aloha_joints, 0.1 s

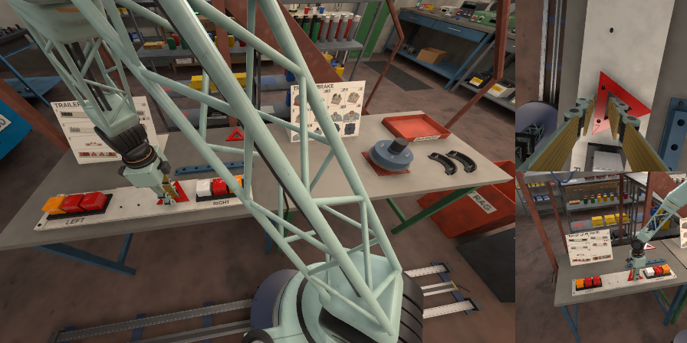R joints -48 36 117 0 28 -41, 479 501 45, 0 0 -100, 100 -1 0, 29. Torso joints 111. Base. Camera 56 199 675, 63 -10 -77, -15 -99 0
[-0.841, 0.625, 2.035, -0.005, 0.485, -0.717, 0.17, 0.111, 0.000, 0.000, 0.000]

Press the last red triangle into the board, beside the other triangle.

[-0.839, 0.610, 2.030, -0.005, 0.506, -0.719, 0.20, 0.111, 0.000, 0.000, 0.000]
